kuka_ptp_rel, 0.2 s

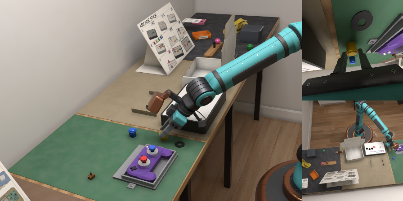R joints -55 -5 118 -25 31 36, 479 509 888, 52 37 -77, -58 81 0, 32. Base. Camera -313 1335 1680, 62 -61 -49, -73 -68 -8

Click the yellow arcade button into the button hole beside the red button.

PTP_REL {A1 0.45, A2 -1.34, A3 -1.79, A4 1.43, A5 3.17, A6 -1.46}
GRIP(28.2)
